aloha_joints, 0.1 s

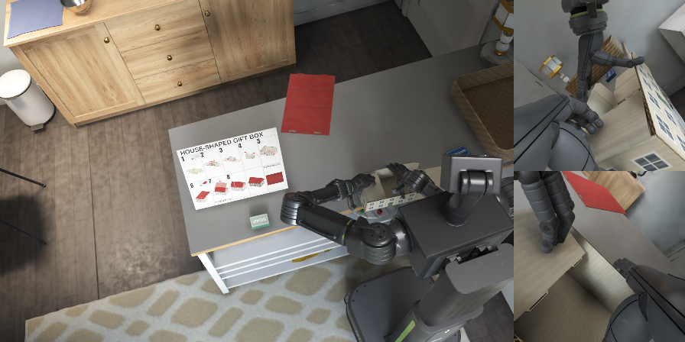R joints -3 10 -31 114 -14 -78 38, 414 -85 812, -3 0 -100, 100 -8 -3, 81, tips 13 -32 89, 22 121 80, 4 129 86, -15 123 80, -32 104 71. L joints 71 39 -120 97 31 5 29, 436 41 819, 13 -31 -94, -21 92 -33, 56, tips 13 -5 104, 18 -74 105, 3 -74 106, -11 -74 102, -23 -75 91. Torso joints 773. Base. Camera -323 552 2518, 51 -6 -86, -30 -95 -12
[1.240, 0.689, -2.099, 1.692, 0.534, 0.096, 0.500, 0.70, 0.013, -0.005, 0.104, 0.018, -0.074, 0.105, 0.003, -0.074, 0.106, -0.011, -0.074, 0.102, -0.023, -0.075, 0.091, -0.047, 0.177, -0.547, 1.997, -0.249, -1.368, 0.663, 1.00, 0.013, -0.032, 0.089, 0.022, 0.121, 0.080, 0.004, 0.129, 0.086, -0.015, 0.123, 0.080, -0.032, 0.104, 0.071, 0.773, 0.000, 0.000, 0.000]

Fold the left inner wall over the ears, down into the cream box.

[1.250, 0.680, -2.111, 1.690, 0.536, 0.094, 0.505, 0.68, 0.013, -0.005, 0.105, 0.018, -0.074, 0.105, 0.004, -0.073, 0.106, -0.011, -0.074, 0.102, -0.023, -0.075, 0.092, -0.048, 0.177, -0.547, 1.994, -0.249, -1.364, 0.664, 1.00, 0.012, -0.031, 0.090, 0.022, 0.116, 0.086, 0.004, 0.129, 0.086, -0.015, 0.122, 0.081, -0.032, 0.105, 0.071, 0.773, 0.000, 0.000, 0.000]
